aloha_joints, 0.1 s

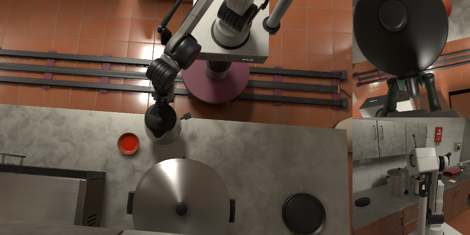R joints 34 1 109 3 85 -30, 466 -281 229, 10 -1 -99, -7 -100 0, 4. Torso joints 293. Base. Camera 754 -204 1378, -19 -2 -98, -7 100 -1
[0.599, 0.014, 1.911, 0.051, 1.482, -0.529, 0.03, 0.293, 0.000, 0.000, 0.000]

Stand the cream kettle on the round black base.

[0.605, -0.001, 1.903, 0.064, 1.461, -0.536, 0.00, 0.294, 0.000, 0.061, -0.001]
